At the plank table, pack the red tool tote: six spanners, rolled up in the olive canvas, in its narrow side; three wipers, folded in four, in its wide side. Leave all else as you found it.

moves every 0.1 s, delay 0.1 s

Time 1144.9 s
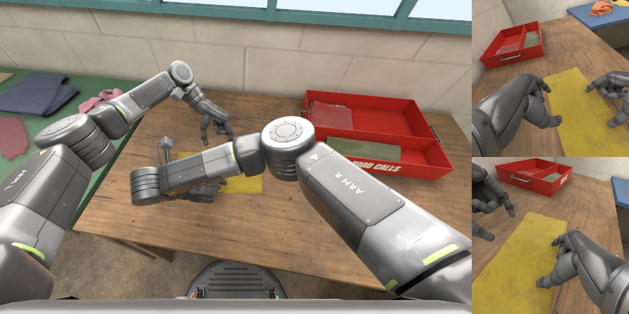C555 R480637323500588547600503495058t515497625i514596626m506543574r490541566l479539560e526573306 L486624353500591458400500500039t515491625i515416626m506457574r490460566l479461560e424574310 E500552

R503497499t500500499i500502498m500500501l500500501
Ri500504498
R503498499t500503500i500498500
R503499499t500501500
R503499499t500507501i500493501m500500499r500501499l500500499
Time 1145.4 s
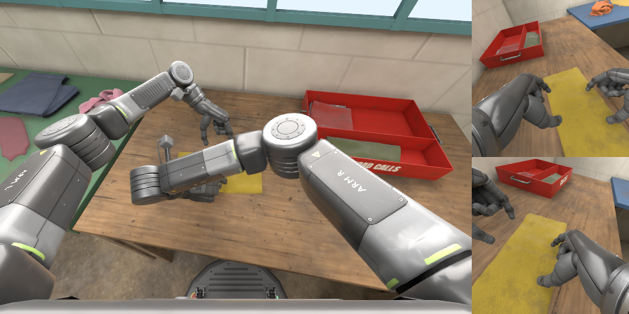C555 R480636323500588547600503495052t515502625i515594625m506544574r490540566l479539560e527572307 L486624353500591458400500500039t515491625i515416626m506457574r490460566l479461560e425574310 E500552

R503499499t500501500i500500499m499500500r500501500l501500500
R503499499t500503499i500496499m500500501
R503499499t500501499m500500501
R503499499t500503500i500494500
R503499499t500505500i500494500
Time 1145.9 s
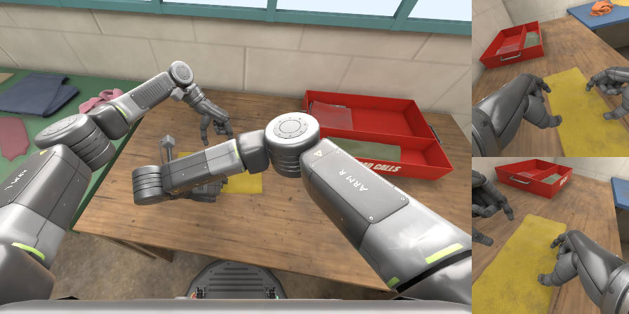C555 R481636323500588547600503495045t515506624i515588625m506544575r491541566l479539560e528572307 L486624353500591458400500500039t515491625i515416626m506457574r490460566l479461560e425574310 E500552

R503499499t500505500i500494500
R503498499t500504500i500495500
R503498499t500504500i500495500
R503499499i500495500
R503499500t500505500i500495500
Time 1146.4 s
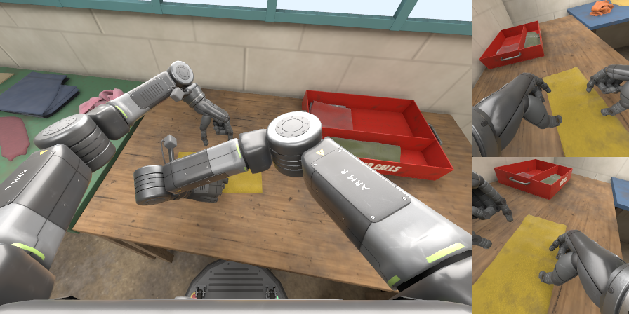C555 R483636323500588547600503495035t515512624i515579625m506544575r491541566l479539560e529572307 L486624353500591458400500500039t515491625i515416626m506457574r490460566l479461560e425574310 E500552

R503499500i500495500
R503499499t500506500i500496500
R503499499t500504500i500496500
R503499499t500506500i500496500
R503499499t500504500i500496500
